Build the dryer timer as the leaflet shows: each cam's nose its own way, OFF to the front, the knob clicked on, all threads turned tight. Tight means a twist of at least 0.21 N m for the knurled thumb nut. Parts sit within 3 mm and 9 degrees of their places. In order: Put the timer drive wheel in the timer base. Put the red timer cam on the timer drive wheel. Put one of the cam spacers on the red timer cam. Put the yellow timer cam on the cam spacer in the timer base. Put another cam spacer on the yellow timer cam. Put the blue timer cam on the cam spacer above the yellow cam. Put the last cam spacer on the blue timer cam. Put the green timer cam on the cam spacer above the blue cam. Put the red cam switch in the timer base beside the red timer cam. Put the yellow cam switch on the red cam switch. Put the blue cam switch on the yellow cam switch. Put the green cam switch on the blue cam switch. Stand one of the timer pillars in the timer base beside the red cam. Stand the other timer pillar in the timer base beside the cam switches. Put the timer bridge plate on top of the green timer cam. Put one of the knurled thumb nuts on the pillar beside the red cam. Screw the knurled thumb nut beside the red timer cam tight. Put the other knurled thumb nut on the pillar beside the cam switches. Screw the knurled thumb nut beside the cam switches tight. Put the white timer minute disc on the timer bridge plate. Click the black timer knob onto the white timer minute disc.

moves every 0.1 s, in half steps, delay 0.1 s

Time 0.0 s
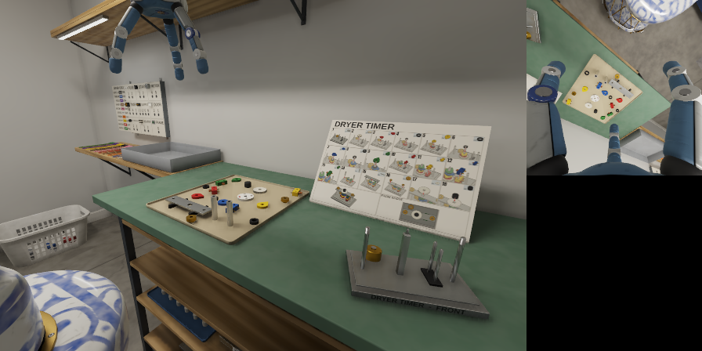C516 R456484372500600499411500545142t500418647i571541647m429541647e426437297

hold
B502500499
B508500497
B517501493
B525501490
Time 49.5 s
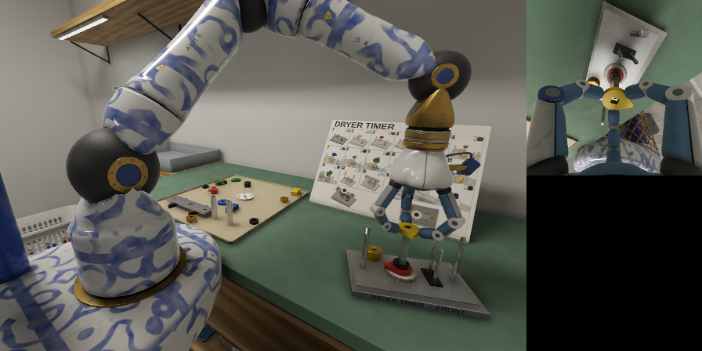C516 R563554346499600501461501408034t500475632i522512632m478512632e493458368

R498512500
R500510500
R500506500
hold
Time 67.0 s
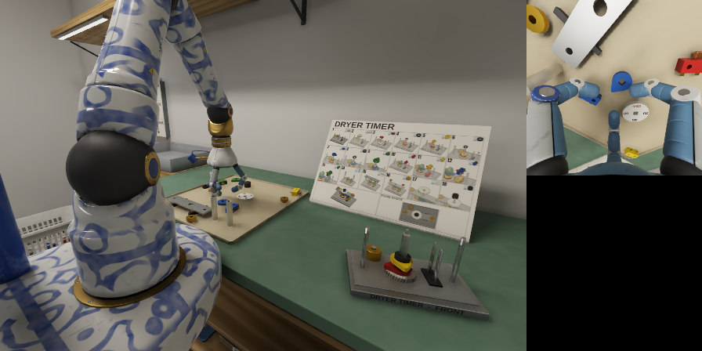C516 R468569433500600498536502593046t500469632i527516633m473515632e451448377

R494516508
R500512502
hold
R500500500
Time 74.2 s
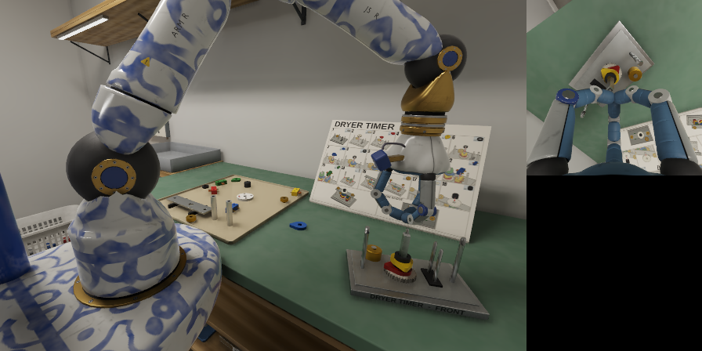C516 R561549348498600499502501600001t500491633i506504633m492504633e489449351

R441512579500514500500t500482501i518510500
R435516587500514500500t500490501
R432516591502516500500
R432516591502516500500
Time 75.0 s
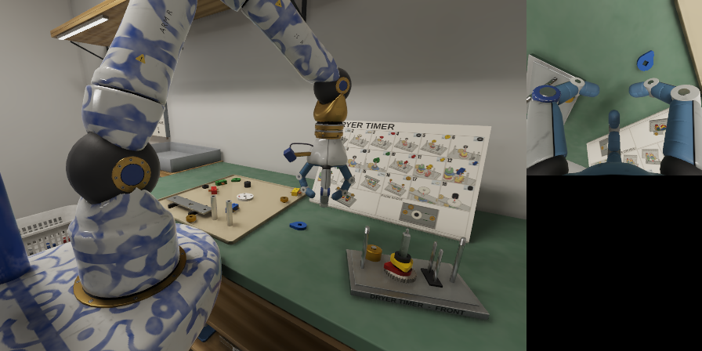C516 R531556387500600499526501597046t500469633i527515633m473515633e472444361

R463566549502508500500
R478562528502504502500
R492548512
R498532504502502500500
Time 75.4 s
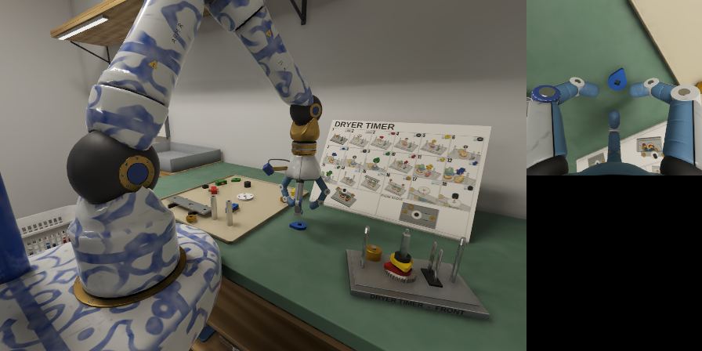C516 R524569396499600499531501595046t500469633i527515633m473516633e475449369

R500518500e502508512
R500508500
R500504500
hold
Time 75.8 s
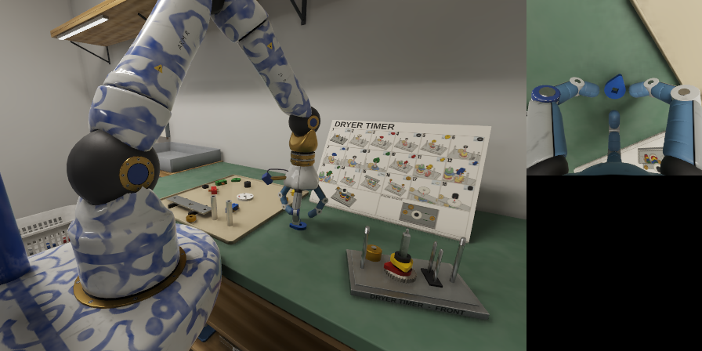C516 R524573397499600500531501595046t500469633i527515633m473516633e476450371

hold
hold
R500508500500498500500
R502518500500496500500
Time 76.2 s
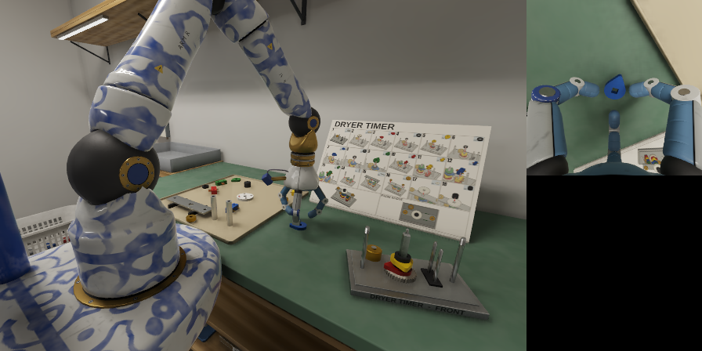C516 R524574397499600500531500595046t500469633i527515633m473516633e476450371

R502526500500496500500
R500530498500496500500
R500526498
R500520500
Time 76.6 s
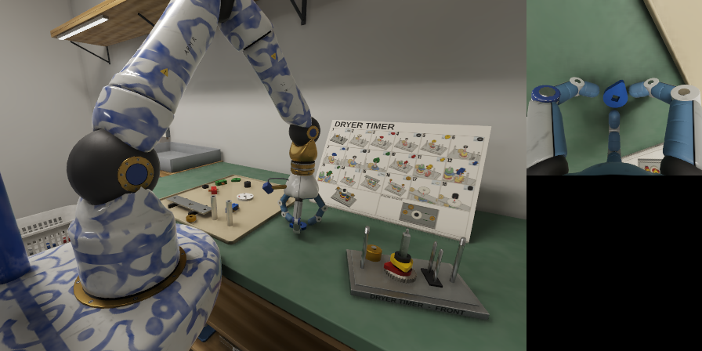C516 R524579396499600500528501596046t500469633i527515633m473516633e478452373

R500510500
R500508500t500501501i498499501m502499501
Rt500503501i496498501m504498501
hold
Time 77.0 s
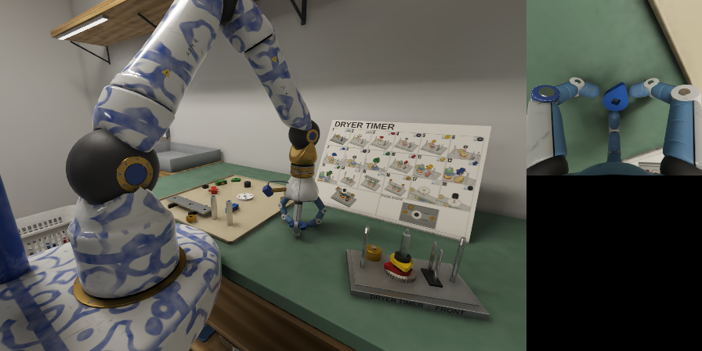C516 R524580396500600500528500596045t500470632i526515632m474515632e480453374

Rt500504501i496498501m504498501
Rt500505501i496498501m503498501
Rm503498501
Ri496498501m503498501
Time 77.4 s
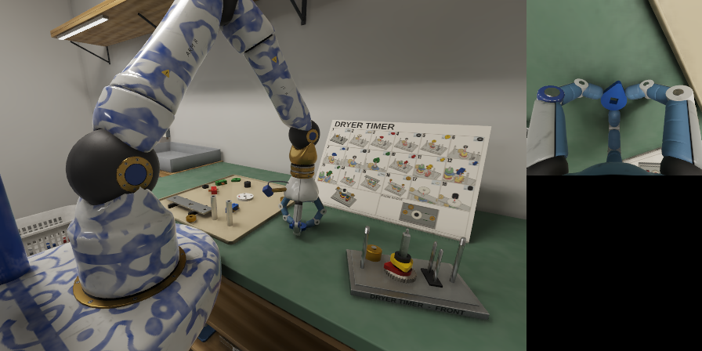C516 R524580396500600500528500596034t500475632i522512632m478513632e480453374

Rt500499500i499499500m501499500
Rt500501499i496498498m504498498
hold
hold
Ri497499499m503499499
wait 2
R500492500i498499500m502499500
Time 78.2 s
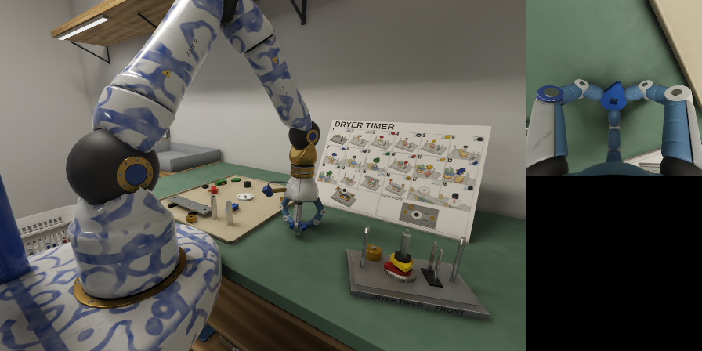C516 R524580396500600500528500596033t500475631i521512631m479512631e480453374

R502478498500504500500t500500501
R506456492500514500500
R510444486500528500500i498499499m502499499
R520450474500548500500
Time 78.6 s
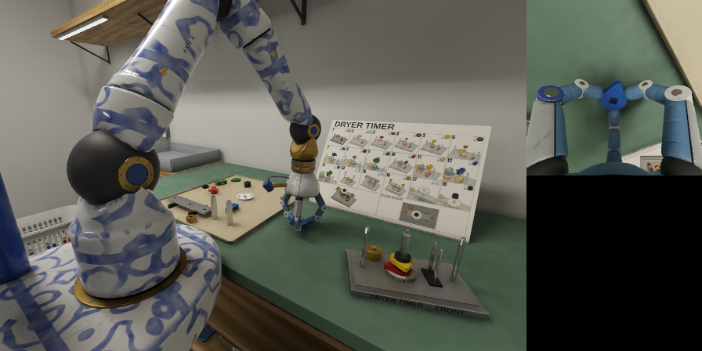C516 R525576396499600500533501594033t500474632i521512632m479512632e477451372

R527466466500564500500t500501499i499499499m501499499
R531474461500574500500
R531476459500578500500
R531476459500578500500
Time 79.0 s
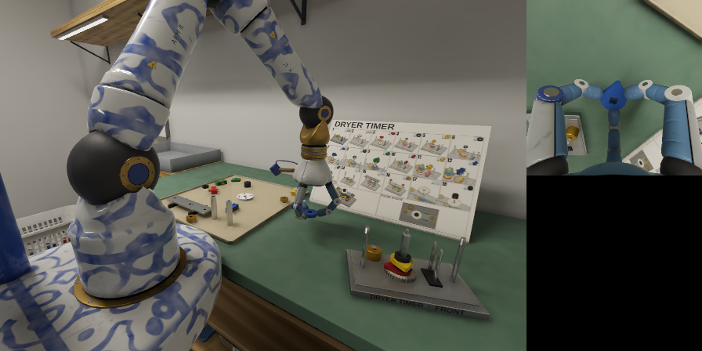C516 R530567389500600500571500570034t500474632i521512632m479512632e474448368

R531476459500578500500
R531476459498576500500e498502508
R531478459498576500500e500504512
R531478459500578500500e504504508
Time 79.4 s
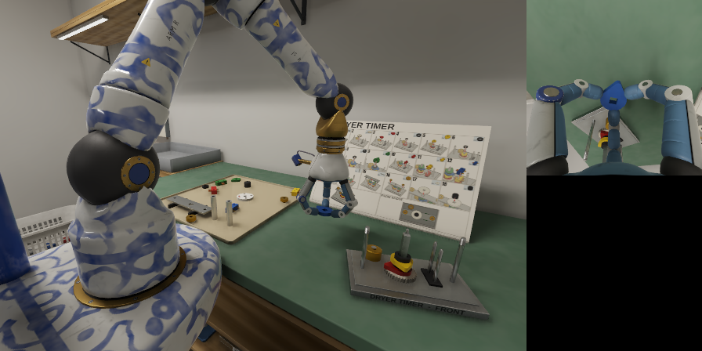C516 R537561380500600500598500518034t500474632i521512632m479512632e474448368

R529476459500576500500
R531476459500576500500
R531478459500578500500
R531476459500578500500
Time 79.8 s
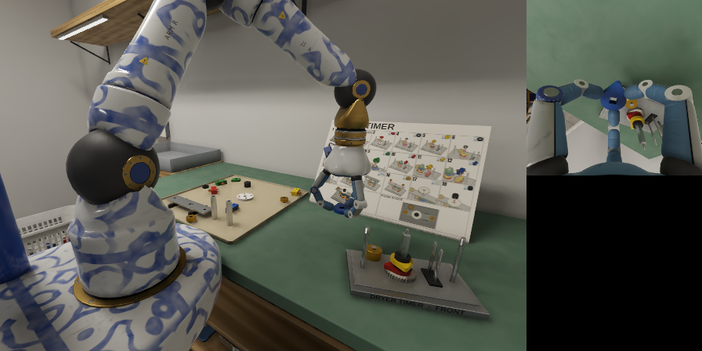C516 R544556371500600500591500459034t500474632i521512632m479512632e476449369

R531476459500578498500
R531478459500576498500
R529478459500576500500
R531476459500578500500e520520520
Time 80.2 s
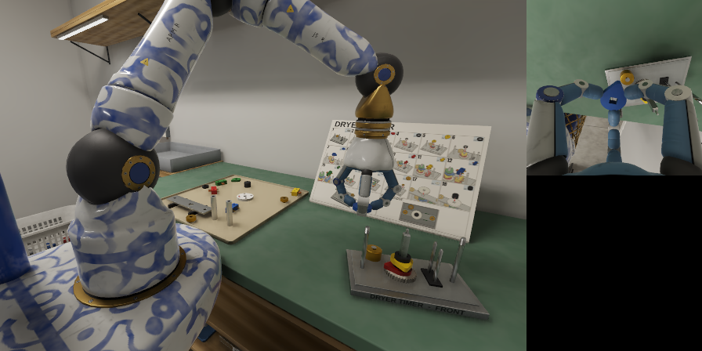C516 R551551362501600500553500415034t500474632i521512632m479512632e479451371

R531476459500576500500e524522520
R529476461500576500500e526522514
R529480459500576500500e528522512
R527488464500568500500e530524509
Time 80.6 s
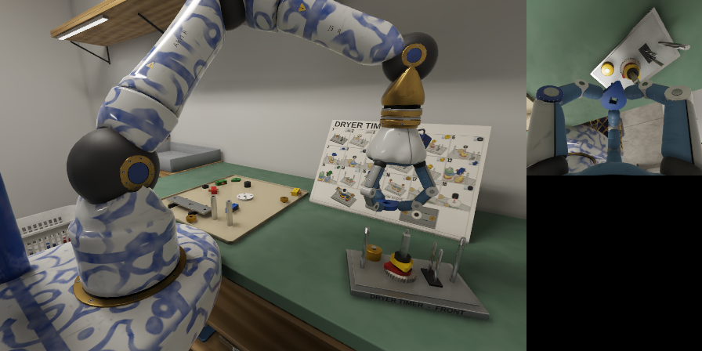C516 R559545352501600500488500401034t500474632i521512632m479512632e485457375

R523502470502558500500e528524508
R516522480500538498500
R508536490500520498500
R504530496500510500500
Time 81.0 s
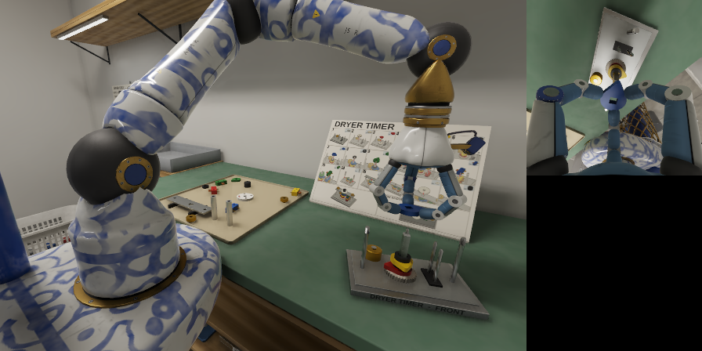C516 R563547346501600500452500412034t500474632i521512632m479512632e491462377

R502520498
R500510500
R498504500
R500502500
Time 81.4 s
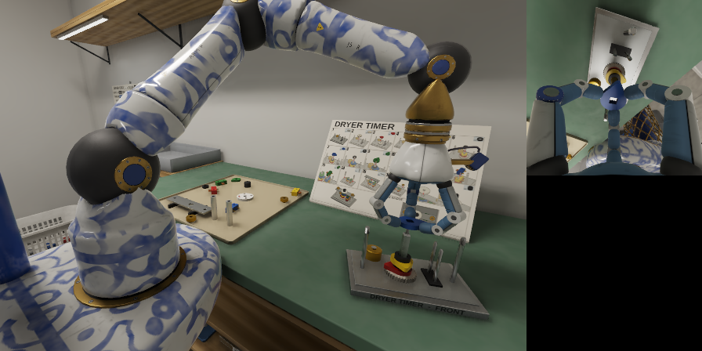C516 R563551346501600500450500414034t500474632i521512632m479512632e492463377

hold
hold
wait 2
R500504500
R498510500500500498500
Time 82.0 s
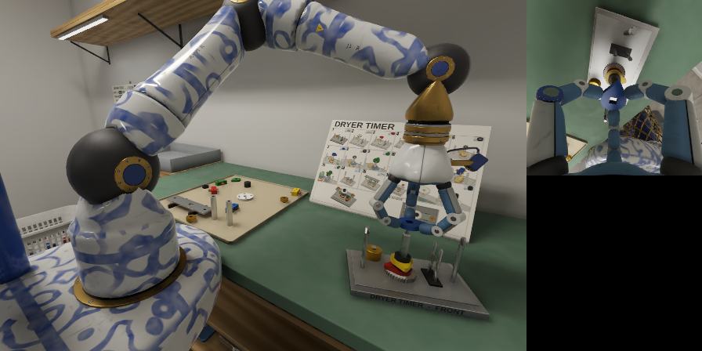C516 R564552346501600500450500413034t500474632i521512632m479512632e492463377

R498514500
R498512500
R500512498
R500510500
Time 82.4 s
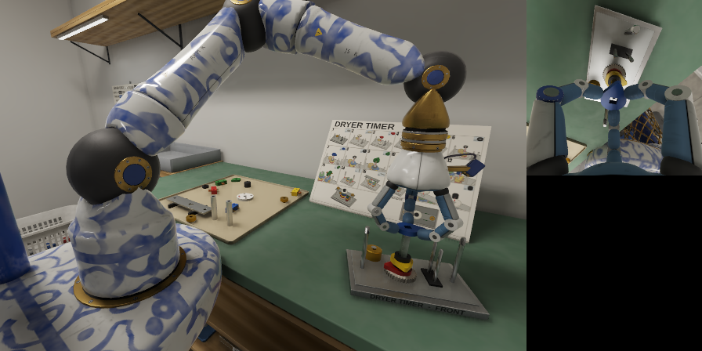C516 R563554346502600500450501413034t500474632i521512632m479512632e493464378

R500510500
R500510500
Rm501499500
hold
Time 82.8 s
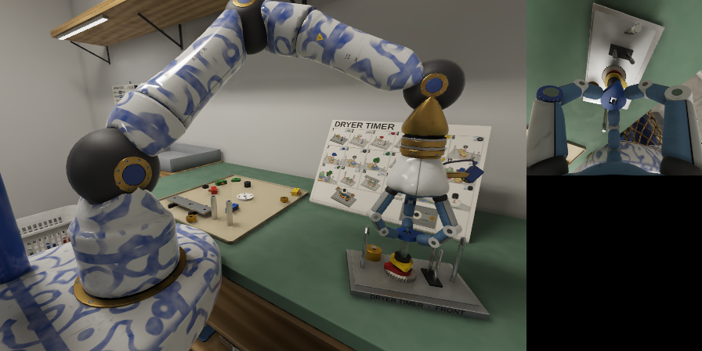C516 R563557346502600500450501413034t500474632i521512632m479512632e493465378

R500500500
hold
R500502500
R500510500
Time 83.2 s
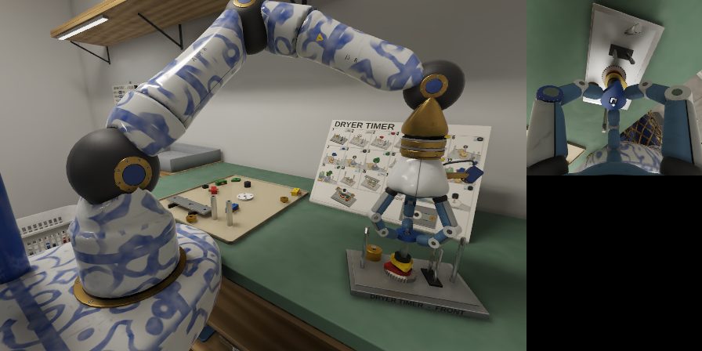C516 R563557346502600500450501413034t500474632i521512632m478512632e494465378

R500520500
R500532500
R500538500i499499500
R500532500
